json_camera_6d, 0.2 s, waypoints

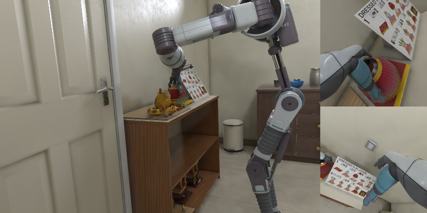R 369 -581 2048, 6 98 16, -88 -2 48, 119, tips 21 -14 152, 30 130 154, 6 130 155. L 119 -113 1836, 5 98 19, 34 16 -93, 119, tips 22 21 148, 30 -136 151, 6 -136 153. Base. Camera 1119, -6 -98 -16
{"right": {"position": [0.369, -0.581, 2.048], "rotation": [-0.479, 0.174, -0.860, -0.876, -0.025, 0.482], "gripper": 0.119, "thumb": [0.021, -0.014, 0.152], "index": [0.030, 0.130, 0.154], "middle": [0.006, 0.130, 0.155]}, "left": {"position": [0.119, -0.113, 1.836], "rotation": [0.939, -0.108, 0.327, 0.341, 0.164, -0.926], "gripper": 0.119, "thumb": [0.022, 0.021, 0.148], "index": [0.030, -0.136, 0.151], "middle": [0.006, -0.136, 0.153]}, "base": [0.000, 0.000, 0.000]}

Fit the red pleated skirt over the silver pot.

{"right": {"position": [0.369, -0.582, 2.048], "rotation": [-0.479, 0.174, -0.860, -0.876, -0.025, 0.482], "gripper": 0.119, "thumb": [0.021, -0.014, 0.152], "index": [0.030, 0.130, 0.154], "middle": [0.006, 0.130, 0.155]}, "left": {"position": [0.119, -0.112, 1.835], "rotation": [0.939, -0.107, 0.327, 0.341, 0.158, -0.927], "gripper": 0.119, "thumb": [0.022, 0.022, 0.146], "index": [0.030, -0.138, 0.149], "middle": [0.006, -0.138, 0.151]}, "base": [0.000, 0.000, 0.000]}
